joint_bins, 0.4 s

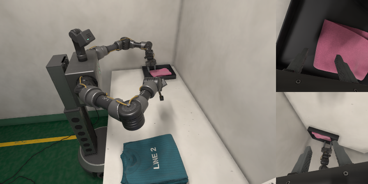R joints 107 57 -99 117 -37 7 57, 555 -181 269, 38 70 -61, -86 2 -52, 49. L joints 94 35 -104 60 -73 3 37, 671 399 76, 17 3 -98, 97 18 18, 63. Torso joints 686. Base. Camera 249 -970 875, 14 78 -61, 98 -20 -3

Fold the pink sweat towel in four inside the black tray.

128 128 128 128 128 128 128 115 121 126 127 120 136 128 122 137 128 128 128 128
